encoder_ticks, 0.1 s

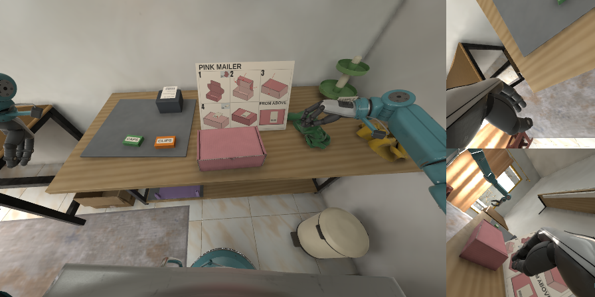R joints 59 48 -38 62 126 -76 -80, 574 -282 167, 14 52 -84, 22 81 54, 0, tips 15 40 124, 21 50 126, 4 50 125. L joints 76 72 -63 71 57 -109 14, 379 617 168, -79 7 -61, -54 -54 64, 24, tips 15 -27 124, 21 -67 126, 4 -66 126. Torso joints 254. Base. Head 2 53. Camera 164 3 540, 61 2 -79, 3 -100 0
2725,2596,1617,2759,3487,1179,1134,0,15,40,124,21,50,126,4,50,125,2918,2864,1330,2856,2700,813,2211,24,15,-27,124,21,-67,126,4,-66,126,254,0,0,2048,2070,2646

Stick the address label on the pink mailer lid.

2727,2593,1616,2753,3486,1177,1132,0,16,44,123,21,48,125,4,50,125,2919,2861,1329,2852,2698,812,2209,24,15,-27,125,21,-66,126,4,-67,125,254,27,17,1990,2070,2646
